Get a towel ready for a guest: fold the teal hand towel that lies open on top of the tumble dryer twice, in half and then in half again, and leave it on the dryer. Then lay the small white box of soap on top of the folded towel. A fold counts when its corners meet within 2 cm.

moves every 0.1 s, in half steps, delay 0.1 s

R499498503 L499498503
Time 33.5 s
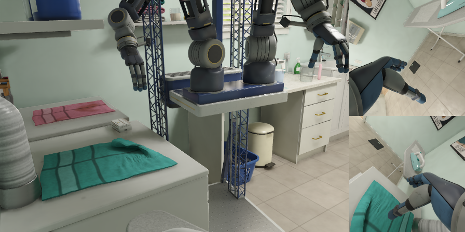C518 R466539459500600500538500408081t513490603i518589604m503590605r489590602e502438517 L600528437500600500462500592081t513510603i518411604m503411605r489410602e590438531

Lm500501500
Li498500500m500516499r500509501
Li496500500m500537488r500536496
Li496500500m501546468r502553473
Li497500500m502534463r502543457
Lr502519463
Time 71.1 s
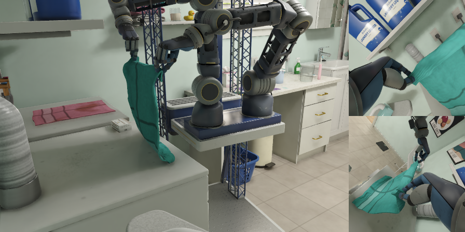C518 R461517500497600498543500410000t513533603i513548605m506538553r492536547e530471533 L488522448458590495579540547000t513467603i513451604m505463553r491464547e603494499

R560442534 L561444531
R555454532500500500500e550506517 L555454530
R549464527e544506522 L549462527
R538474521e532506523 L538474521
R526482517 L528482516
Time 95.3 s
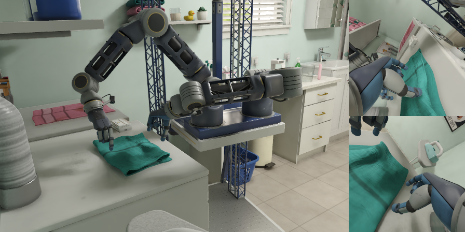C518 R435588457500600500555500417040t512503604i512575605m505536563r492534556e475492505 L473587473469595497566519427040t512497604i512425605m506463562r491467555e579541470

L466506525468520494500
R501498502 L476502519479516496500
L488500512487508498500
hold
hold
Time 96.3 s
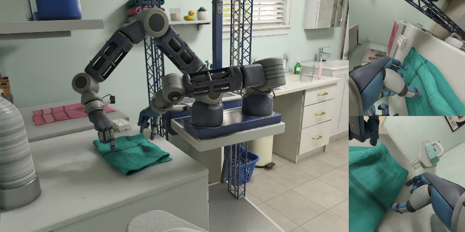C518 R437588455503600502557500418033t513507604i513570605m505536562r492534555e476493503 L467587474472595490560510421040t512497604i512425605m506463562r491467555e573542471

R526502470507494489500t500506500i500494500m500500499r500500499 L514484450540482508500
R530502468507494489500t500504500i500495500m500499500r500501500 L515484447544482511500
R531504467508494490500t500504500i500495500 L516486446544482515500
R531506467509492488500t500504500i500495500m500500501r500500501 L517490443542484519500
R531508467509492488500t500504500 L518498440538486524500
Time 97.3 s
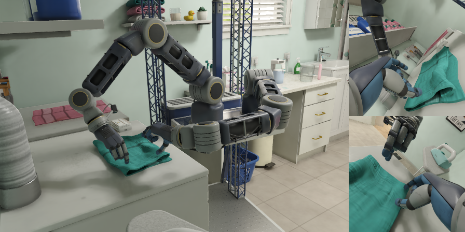C518 R451595439520597516565500424016t513519604i513558605m505536561r492534555e473503489 L474587446439570537560572464040t512497604i512425605m506463562r491467555e578574469

R501524502m500500501r500500501 L497536499503498505500
R501516502 L498526504
R501508502 L498514504
hold
hold
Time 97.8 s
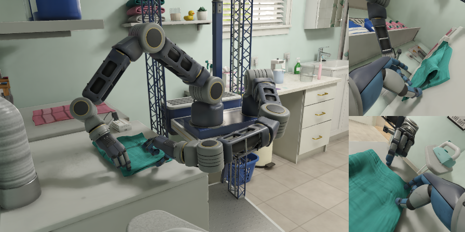C518 R452600439520597517565500424018t513518604i513561605m505537562r492534556e472505488 L473594445436567538558575466040t512497604i512425605m506463562r491467555e576578470

hold
Ri499500500 L503498512500502500500
L502498527500504500500e511510498
Rt499500500i499500501 L494498536500508500500e500510500
L484498540498512501500e488504503
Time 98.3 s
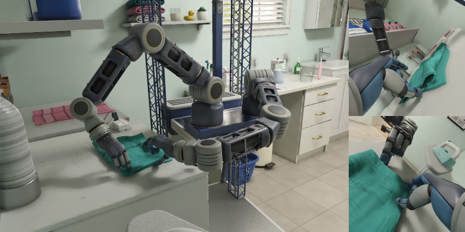C518 R452600439520597517565500424018t513518604i513561605m505537562r492534556e472505489 L473595450437567540557574464040t512497604i512425605m506463562r491467555e578579470

L480498540498512501500e480500502
L481498535500510500500e481502504
L487500522t501500500
R499502503i499501500 L495504510
R496502500 L499502505
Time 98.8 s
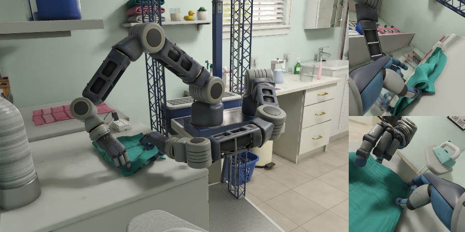C518 R452600439520597516565499424018t513518604i513560606m505536562r492534556e472505488 L469595456440567544554574460040t512496604i512425605m506463562r491467555e574580471

R493502497 Lt502501500
R490502495
R486502492
R486502492i499502499 Lt503502500
R489502493
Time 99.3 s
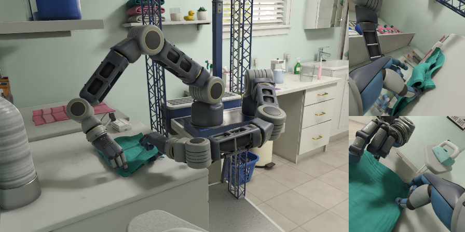C518 R449600437520597517565500424017t513518604i513560605m505536562r492534556e470507487 L469595456440567544554574460040t513497604i512425605m506463562r491467555e574580471

Lt502502500
Lt500501500
Rt498499501i499502501
hold
Ri500503501 L503498501502500499500
L509492492511494491500
R499502503 L516486483522486482500t499501500
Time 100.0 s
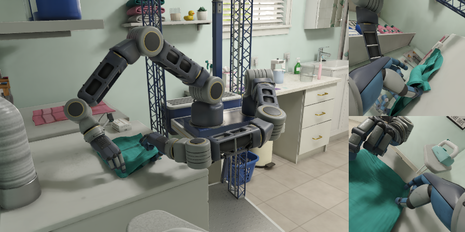C518 R448600436520597517565500424017t513519605i513560605m505536562r492534556e470508487 L469595456441567545556574464041t513497604i512425605m506463562r491467555e575580470

L521486480534478475500t499500500
Rt497498499 L519492481541474471500
L517494482546470468500t500499500
L517496482548468464500
L517500485552468462500
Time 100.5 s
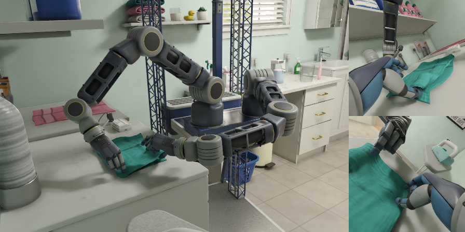C518 R448600436520597517565500424018t512518604i513560605m505536562r492534556e470508487 L474593451447563557579560507041t513497604i512425605m506463562r491467555e586574468

Rt498498500 L515504486553468461500
L513508487552466462500
L512508488550466463500
L509508492548470464500
L509510495545472466500
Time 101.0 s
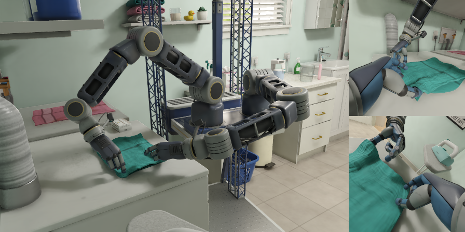C518 R448600436520597517565500424018t512518604i513560605m505536562r492534556e470508487 L478595447448551569584516552041t513497604i512425605m506463562r491467555e593560467

L505512497537476473500
Ri499503500 L503512501530480477500
Rt499498501 L499510503522486482500
L496508505514490489500
hold
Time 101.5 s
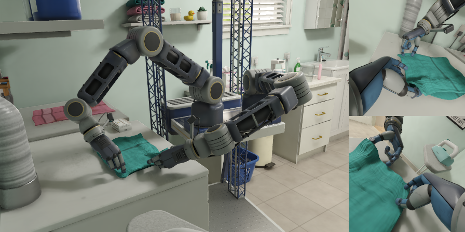C518 R448600436520597517565500424018t512518605i513561605m505536562r492534556e470508487 L478598447445543572574485566041t513497604i512425605m506463562r491467555e591551468

Ri499503501
hold
hold
L512498500496504505500
L522500498494506509500
L530502496491508512500
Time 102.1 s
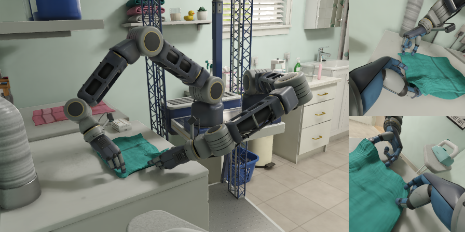C518 R448600436520597517565500424018t512518605i512561606m505536562r492534556e470508487 L480598447445542572575488565041t513497604i512425605m506463562r491467555e593552468

Rt500497500 L535500495488508514500
L536500494488508514500
Ri500503500 L535500495490508515500
L526500496491506512500
L518500499494506509500
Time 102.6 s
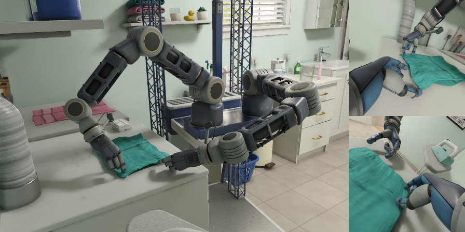C518 R448600436520597517565500424018t513518605i513561605m505536562r492534556e470508487 L489599445445542572580504560041t513497604i512425605m506463562r491467555e602561468

L510498501
Le503510501
Rt499497499
hold
R501500502t499496500i499504500 L498496501497502499500
